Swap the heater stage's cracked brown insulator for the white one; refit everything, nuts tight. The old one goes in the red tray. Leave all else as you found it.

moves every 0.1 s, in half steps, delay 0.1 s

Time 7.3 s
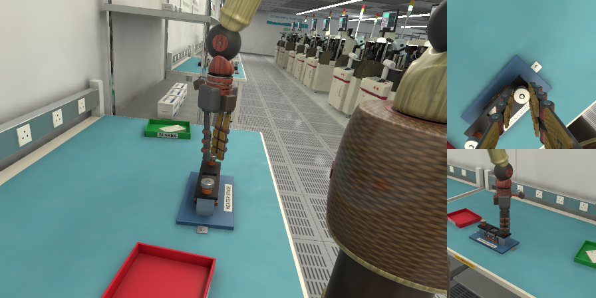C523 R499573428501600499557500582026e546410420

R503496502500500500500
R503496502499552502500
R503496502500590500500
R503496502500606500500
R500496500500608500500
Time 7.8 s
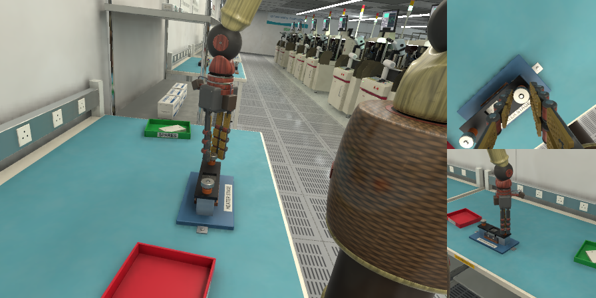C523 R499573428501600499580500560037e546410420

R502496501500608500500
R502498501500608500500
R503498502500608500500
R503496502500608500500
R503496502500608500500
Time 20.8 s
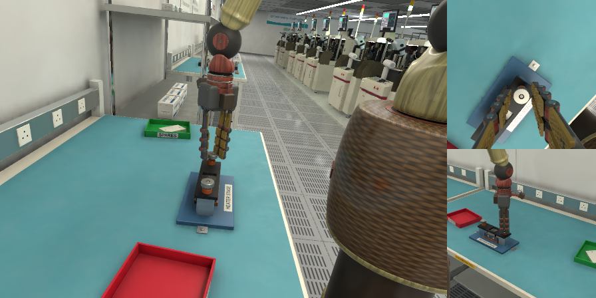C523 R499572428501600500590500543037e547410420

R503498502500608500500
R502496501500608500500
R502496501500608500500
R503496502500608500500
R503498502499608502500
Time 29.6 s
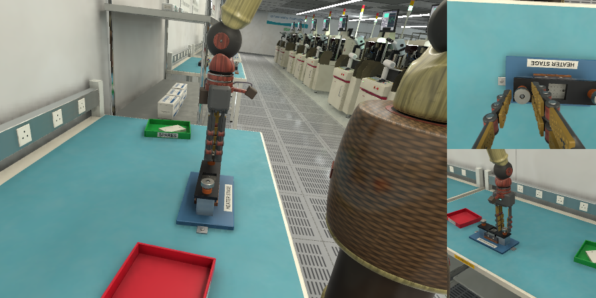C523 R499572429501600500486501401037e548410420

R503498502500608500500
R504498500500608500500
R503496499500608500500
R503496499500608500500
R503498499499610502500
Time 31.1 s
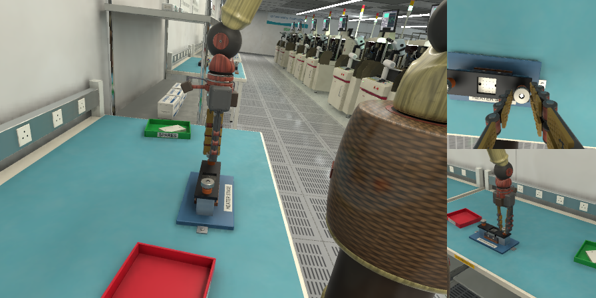C523 R499572428501600499495501600028e548410420

hold
hold
hold
hold
R503498502500454500500
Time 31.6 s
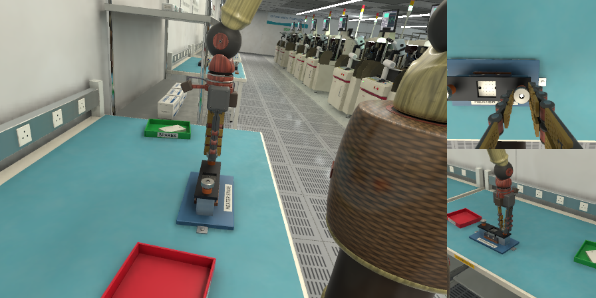C523 R499572428501600499497501600026e548410420

R503496502500408500500
R504496500499392502500
R504496500499390502500
R504496500500390500500
R503496502500390500500
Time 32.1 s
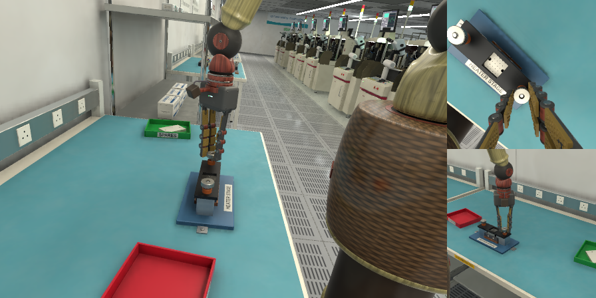C523 R499572428501600500416501554026e548410420

R503496502500390500500
R503496502500390500500
R503496502499390502500
R503496502499390502500
R503496502500390500500
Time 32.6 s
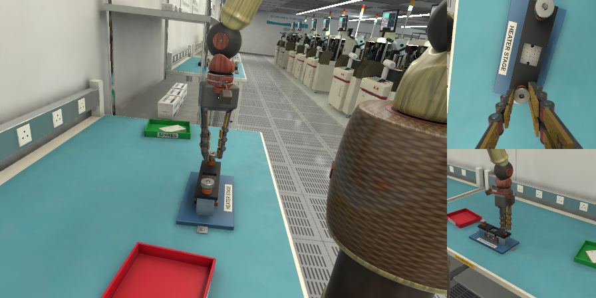C523 R499572428501600500411501455026e548410420

R503496502500390500500
R503496502500390500500
R503496502500390500500
R503496502500390500500
R503496502500390500500
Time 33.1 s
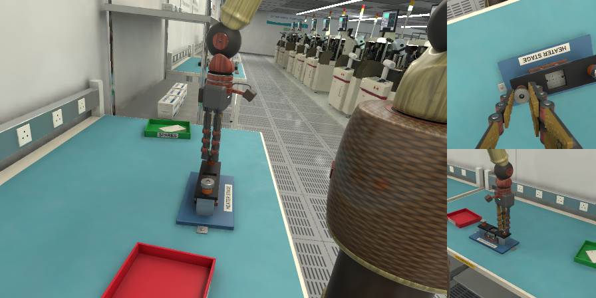C523 R499572428501600500494500400026e548410420

R503496502500390500500
R503496502500390500500
R503496502500390500500
R503496502500390500500
R503496502500390500500
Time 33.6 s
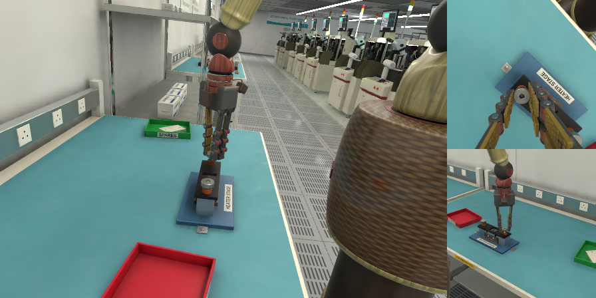C523 R499572428501600500583499444026e548410420

R503496502500390500500
R503494502500390500500
R504494500501390503504
R504494500501390503500
R504492500500390500500
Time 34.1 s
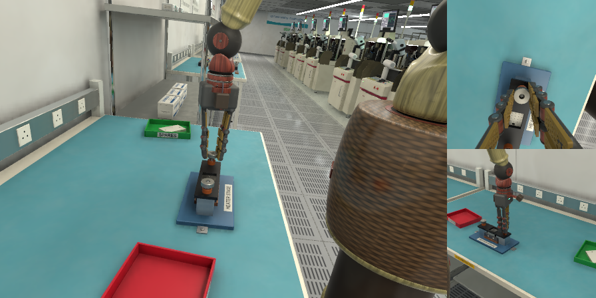C523 R499572428500600500590500544026e548410420

R504492500500390500500
R504492500500398500500
R504490500500436500500
R503494502500476500500
R502496501500496500500
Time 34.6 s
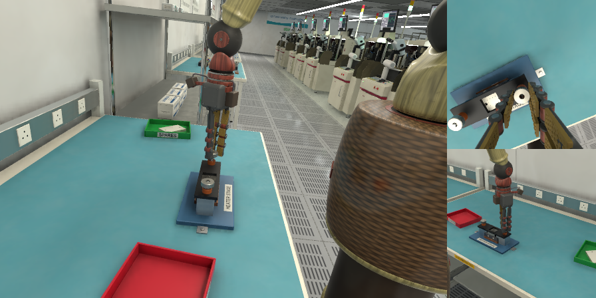C523 R499571428501600500540500592026e549409420

R502498501
hold
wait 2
R503488502
R503480502
R503474502500502500500
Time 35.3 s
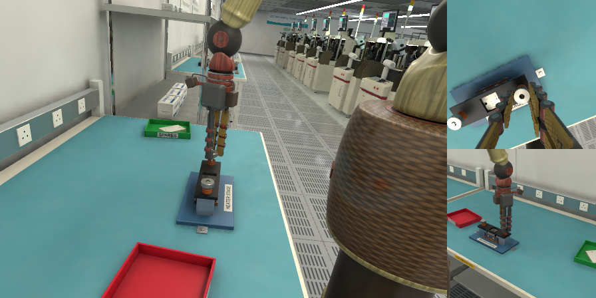C523 R499570428501600500540500591026e550408420

R502472504500508500500
R494474522500522500500
R486478545500536500500
R480488570500550500500
R477494588500560500500
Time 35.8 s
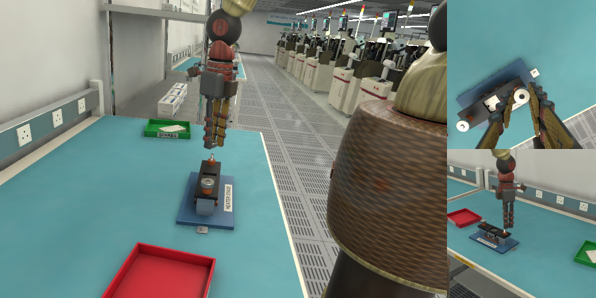C523 R497564435501600499558500581026e551407424

R473496598499564502500
R471496599501566503500
R474498596502568501500
R474504593503568499500
R476526581502574501500
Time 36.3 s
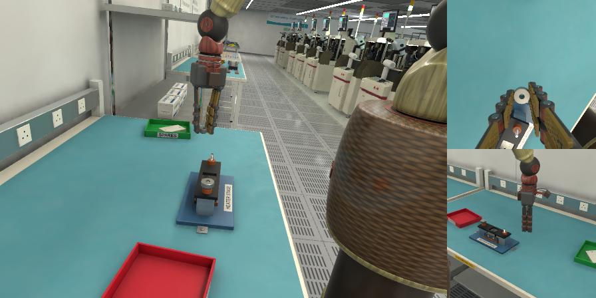C523 R489565461500600499595500531026e548413438

R482552563502578501500
R490576538502576501500
R496586514502568501500
R502576501502554501500
R504556498501538503500
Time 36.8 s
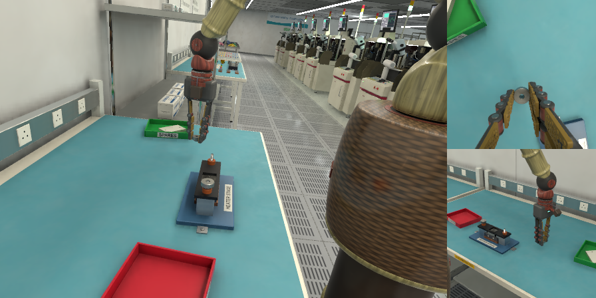C523 R485583473501600499593499464026e539429447

R505536496501522503500
R504524498502510501500
R503514499500504500500
R502510501
R502504501
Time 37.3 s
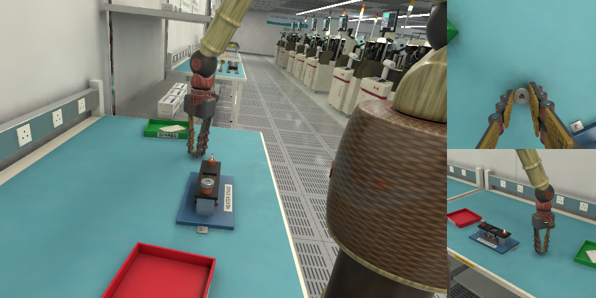C523 R485592473500600500587500450026e537434448

hold
hold
hold
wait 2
R501496498
hold
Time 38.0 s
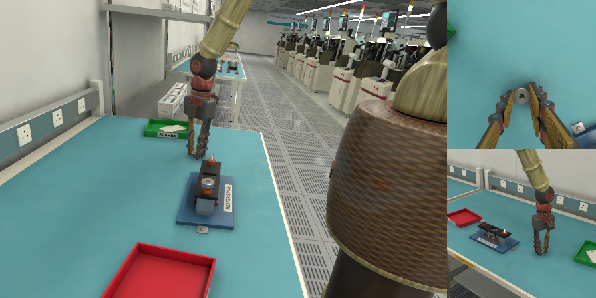C523 R485593473500600500587500450026e537434448

hold
hold
R504496500500500500514
hold
hold
hold
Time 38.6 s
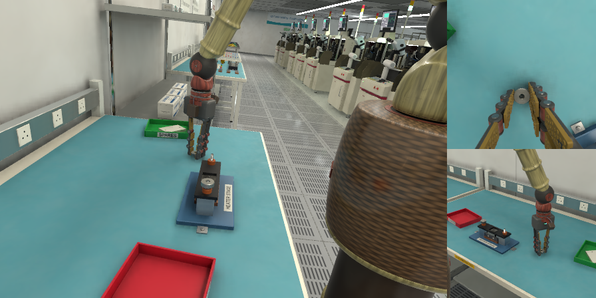C523 R485592473500600500587500450030e537434448

hold
hold
R502492501
R502480501
R503458499500510500500
